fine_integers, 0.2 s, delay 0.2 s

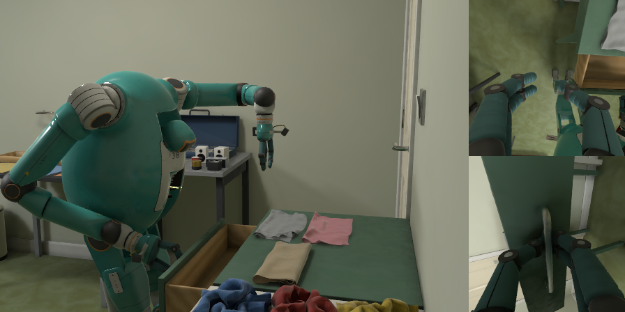R 231 -197 734, 94 0 -34, -34 0 -94, 0, tips 0 -4 143, 12 2 145, -12 2 144. L 374 233 953, 1 0 -100, 0 -100 0, 32, tips 0 25 146, 12 -24 147, -12 -24 147. Base. Camera 758 -1509 1299, -27 95 -17, 96 27 -1
23112,-19676,73435,-14562,14638,-10272,0,0,-397,14296,1151,153,14539,-1152,234,14449,37389,23343,95342,-31385,-52,-216,3178,0,2501,14558,1152,-2406,14671,-1151,-2368,14682,0,0,0

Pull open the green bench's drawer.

21423,-19563,73426,-14616,14656,-10242,0,0,1959,12704,1152,-1904,13292,-1151,-1542,13438,37285,23387,95359,-31387,-53,-233,3180,0,2510,14555,1152,-2416,14665,-1151,-2349,14674,8,-1,0
